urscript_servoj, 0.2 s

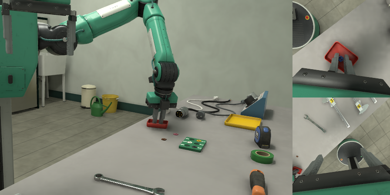R joints 110 3 -85 82 109 -98 81, 525 107 297, 0 0 -100, 0 -100 0, 110. L joints 5 118 -45 121 -80 59 1, 277 580 19, -25 6 -97, 22 97 0, 15. Torso joints 600. Camera 1143 0 326, -84 50 -20, 50 86 6
servoj([1.9199, 0.0590, -1.4892, 1.4339, 1.9046, -1.7131, 1.4129]) # right
rq_move(0) # right
servoj([0.0843, 2.0617, -0.7778, 2.1098, -1.3979, 1.0286, 0.0186]) # left
rq_move(219) # left
set_torso([0.600])

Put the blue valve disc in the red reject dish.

servoj([0.0827, 2.0589, -0.7774, 2.1080, -1.4008, 1.0276, 0.0198]) # left
rq_move(224) # left
